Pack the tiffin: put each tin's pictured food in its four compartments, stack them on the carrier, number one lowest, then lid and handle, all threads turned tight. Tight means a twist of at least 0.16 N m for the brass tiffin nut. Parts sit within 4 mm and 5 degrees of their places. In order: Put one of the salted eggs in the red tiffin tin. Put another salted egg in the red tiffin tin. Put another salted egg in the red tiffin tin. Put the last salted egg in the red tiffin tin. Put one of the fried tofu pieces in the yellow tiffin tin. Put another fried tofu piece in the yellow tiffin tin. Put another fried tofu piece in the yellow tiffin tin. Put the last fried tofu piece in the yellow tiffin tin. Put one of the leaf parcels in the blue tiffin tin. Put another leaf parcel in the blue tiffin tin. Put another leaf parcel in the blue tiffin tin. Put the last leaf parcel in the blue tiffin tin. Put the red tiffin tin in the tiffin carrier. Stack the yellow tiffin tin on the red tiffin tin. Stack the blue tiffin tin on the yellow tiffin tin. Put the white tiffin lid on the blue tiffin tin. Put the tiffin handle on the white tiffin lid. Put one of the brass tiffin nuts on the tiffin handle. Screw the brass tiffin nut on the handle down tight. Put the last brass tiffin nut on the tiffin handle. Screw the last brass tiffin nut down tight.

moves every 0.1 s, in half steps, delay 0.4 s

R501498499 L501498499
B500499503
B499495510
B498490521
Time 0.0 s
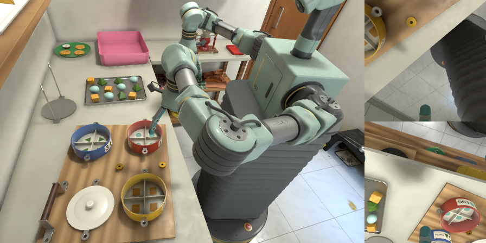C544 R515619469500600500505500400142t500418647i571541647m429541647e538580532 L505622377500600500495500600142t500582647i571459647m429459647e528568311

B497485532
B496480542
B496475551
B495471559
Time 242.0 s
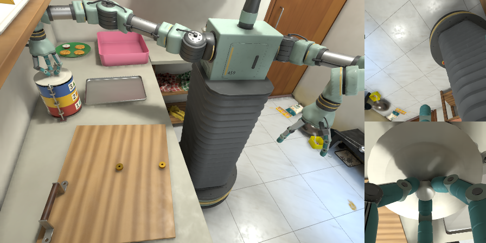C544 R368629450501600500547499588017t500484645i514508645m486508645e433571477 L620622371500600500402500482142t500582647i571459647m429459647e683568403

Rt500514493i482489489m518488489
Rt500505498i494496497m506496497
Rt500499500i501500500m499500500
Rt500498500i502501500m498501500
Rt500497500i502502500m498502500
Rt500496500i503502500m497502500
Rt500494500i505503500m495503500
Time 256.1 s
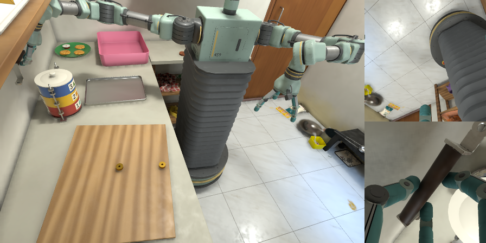C544 R344611445445582483578558523035t500484649i525516647m475516647e420578509 L610622411500600500402500482142t500582647i571459647m429459647e673568443

R524496505
R545496507
R566496514
R583496523
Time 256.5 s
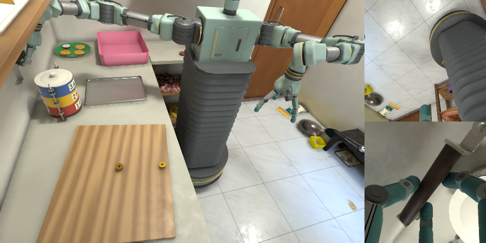C544 R345611445445582483578558523035t500484649i525516647m475516647e420578509 L610622411500600500402500482142t500582647i571459647m429459647e673568443

R588496529e514500556
R581496527
R569496523
R549496517
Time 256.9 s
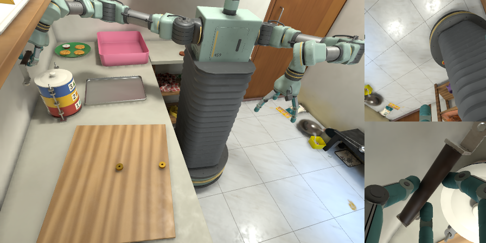C544 R353611446444581483578558523035t500484649i525516647m475516647e421577514 L610622411500600500402500482142t500582647i571459647m429459647e673568443

R532496511
hold
hold
R503496503
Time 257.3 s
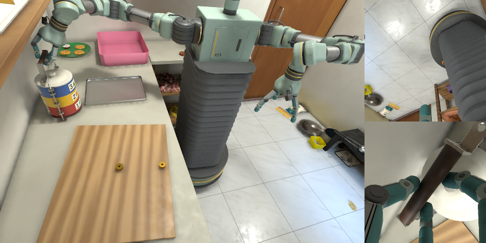C544 R368611451444581483578558523035t500484649i525516647m475516647e425576525 L610622411500600500402500482142t500582647i571459647m429459647e673568443

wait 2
R493496501
R483496497
R466498491
R456498486499498499500
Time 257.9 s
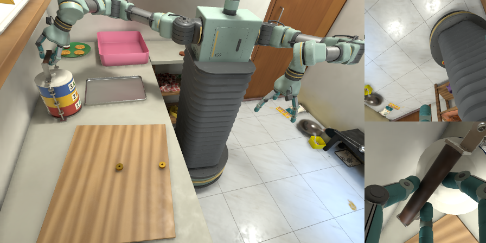C544 R369611451445582483578558523035t500484649i525516647m475516647e425576526 L610622411500600500402500482142t500582647i571459647m429459647e673568443

R458496488
R468494492
R484494498
R496496501
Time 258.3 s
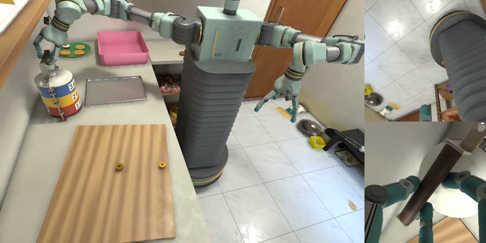C544 R365611450445582483578558523035t500484649i525516647m475516647e424576523 L610622411500600500402500482142t500582647i571459647m429459647e673568443

hold
hold
hold
R513496505
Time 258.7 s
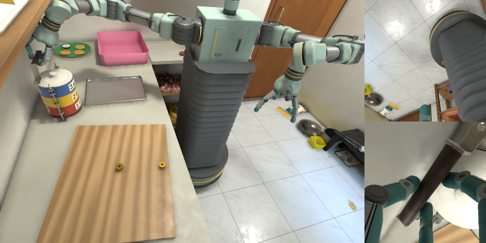C544 R360611448446582482578557524035t500484649i525516647m475516647e423576520 L610622411500600500402500482142t500582647i571459647m429459647e673568443

R527496511
R548496518e508502526
R563494523e511500531
R573494524e512500533
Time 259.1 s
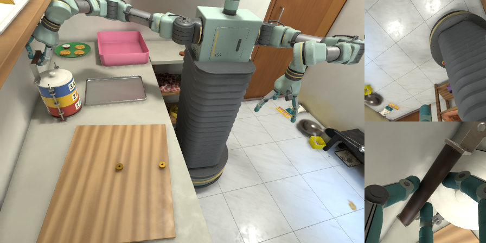C544 R360611448445582482578557524035t500484649i525516647m475516647e423576521 L610622411500600500402500482142t500582647i571459647m429459647e673568443

R572496523500502500500
R560498520
R544498514
R524496510
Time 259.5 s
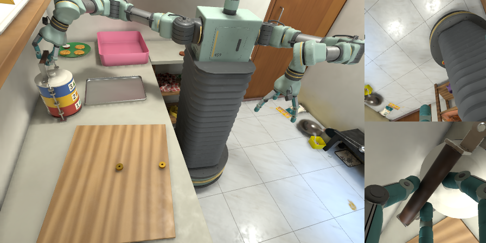C544 R368611451445582482578558524035t500484649i525516647m475516647e425576525 L610622411500600500402500482142t500582647i571459647m429459647e673568443

R511496506
hold
hold
R490496498
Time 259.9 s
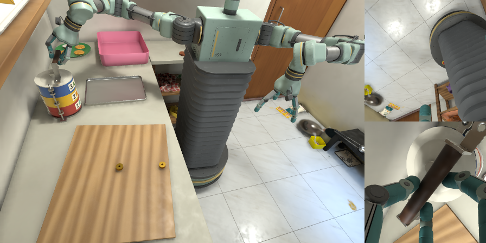C544 R379611453445582483578558523035t500484649i525516647m475516647e427575531 L610622411500600500402500482142t500582647i571459647m429459647e672568442

R478496494
R455496488501500501500
R440496483
R431496480501500501500
R433496479501500501500e481506449
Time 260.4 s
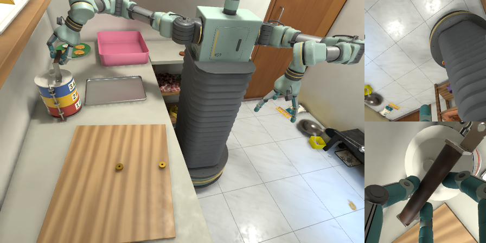C544 R379611454445582483578557523035t500484649i525516647m475516647e427575531 L610622411500600500402500482142t500582647i571459647m429459647e672568442

R445494483
R461494491501498501500
R479494498
hold
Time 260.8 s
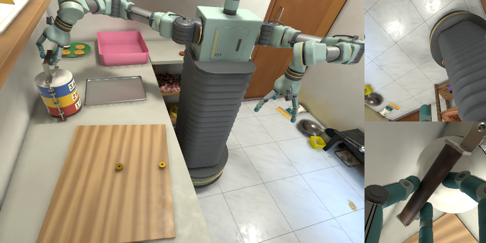C544 R367611450445582484578557524035t500484649i525516647m475516647e424575523 L610622411500600500402500482142t500582647i571459647m429459647e672568442

hold
hold
hold
R514496506
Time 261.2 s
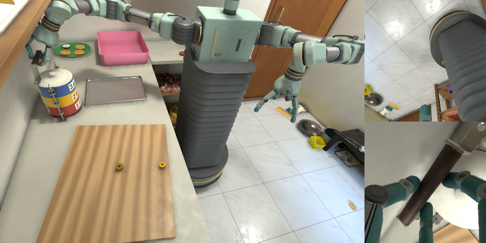C544 R360611448445582484578557525035t500484649i525516647m475516647e423576520 L610622411500600500402500482142t500582647i571459647m429459647e673568443

R527496511499502501500
R548496518
R563496523
R574496526e515500541
R573498524
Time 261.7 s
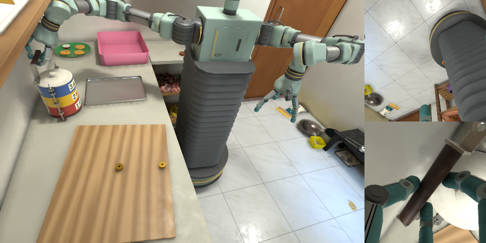C544 R361610448445582484578557525035t500484649i525516647m475516647e423576521 L610622411500600500402500482142t500582647i571459647m429459647e673568443

R560498520
R545498515
R525498509
hold
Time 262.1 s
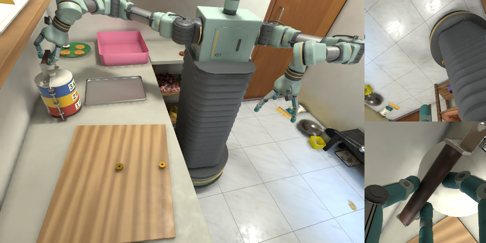C544 R372610451444581484578558524035t500484649i525516647m475516647e426575528 L610622411500600500402500482142t500582647i571459647m429459647e673568443

R503496503
hold
hold
hold
